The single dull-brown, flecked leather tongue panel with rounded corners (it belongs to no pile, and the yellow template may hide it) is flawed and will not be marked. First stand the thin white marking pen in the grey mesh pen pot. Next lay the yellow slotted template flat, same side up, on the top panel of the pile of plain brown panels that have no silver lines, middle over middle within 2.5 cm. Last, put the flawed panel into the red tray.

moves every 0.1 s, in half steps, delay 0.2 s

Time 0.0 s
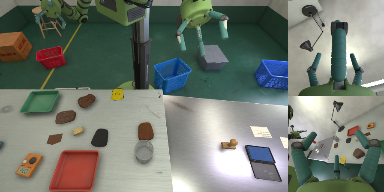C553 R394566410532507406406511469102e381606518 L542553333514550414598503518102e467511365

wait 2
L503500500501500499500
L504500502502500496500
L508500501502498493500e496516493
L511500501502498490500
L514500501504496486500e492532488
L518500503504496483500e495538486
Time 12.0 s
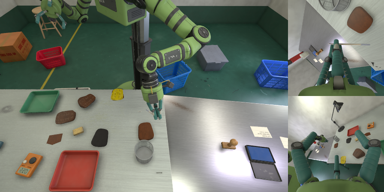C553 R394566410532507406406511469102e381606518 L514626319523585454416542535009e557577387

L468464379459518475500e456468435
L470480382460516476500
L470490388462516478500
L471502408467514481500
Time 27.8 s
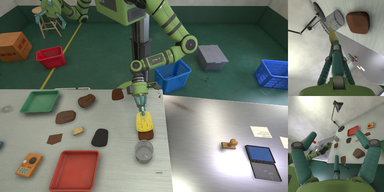C553 R394566410532507406406511468102e381606518 L500637328516547413491588546004e553595405

hold
hold
L500502500
R500510500e500510500 L500510500e500510497
R500526500e500528500 L500526500e500526497
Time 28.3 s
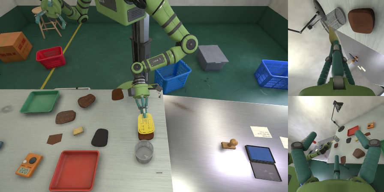C553 R394566410532507406406511468102e381606518 L501637327516546413492589545004e553594405

R500546500e501544501 L500546500e499544499
R500560500e504554504 L500560500e499556501
R500566500e505558506 L500566500e497560503
R500562500e503558503 L500560500e499558501
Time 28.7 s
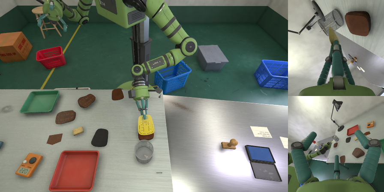C553 R394571410532507406406511469102e381609518 L501642327517546413492589545004e553598405

R500548500e496554496 L500546500e503552497
R500528500e493536493 L500528500e503534497
hold
L500502500
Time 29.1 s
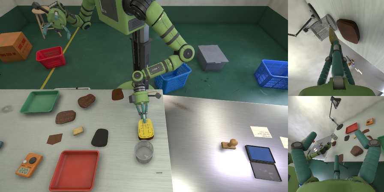C553 R394581410532507406406511468102e381618519 L501652327516546413492589545004e553607405

hold
hold
L499516501
L499528501500500500522
L500528503
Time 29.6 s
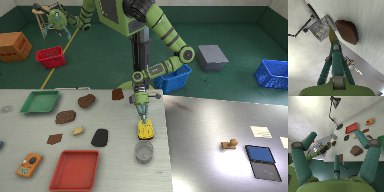C553 R394581410532507406406511468102e381621518 L501652327516546413492589545004e553609405

hold
hold
L500502500501500501500
L500504500508500503500
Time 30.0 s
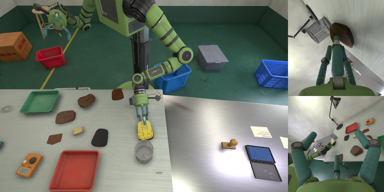C553 R394581410532507406406511469102e381621518 L501656327516546413492589545028e552611406

L500506503517500504500
L498510510525500504500
L496512520531500505500
L494512532531500505500
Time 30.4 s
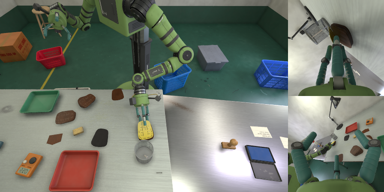C553 R394581410532507406406511468102e381621518 L501657327516550415490586549028e553610405

L492510542528500505500
L493506544520500504500
L492504539513500502500
L496502525
